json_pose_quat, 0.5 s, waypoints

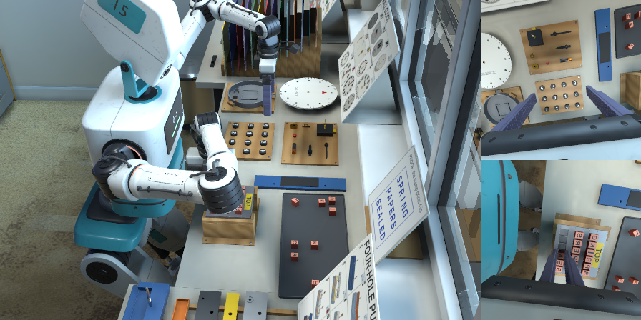R 252 -64 855, 0 0 -100, 100 1 0, 18. L 380 320 946, 0 0 -100, 0 -100 0, 128. Base. Camera 518 -1254 1958, -12 77 -62, 99 12 -5
{"right": {"position": [0.252, -0.064, 0.855], "rotation": [0.002, 0.704, 0.710, -0.001], "gripper": 0.018}, "left": {"position": [0.380, 0.320, 0.946], "rotation": [0.000, 1.000, 0.000, 0.000], "gripper": 0.128}, "base": [0.000, 0.000, 0.000]}

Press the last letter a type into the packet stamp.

{"right": {"position": [0.252, -0.064, 0.846], "gripper": 0.000}, "base": [-0.001, 0.000, 0.000]}
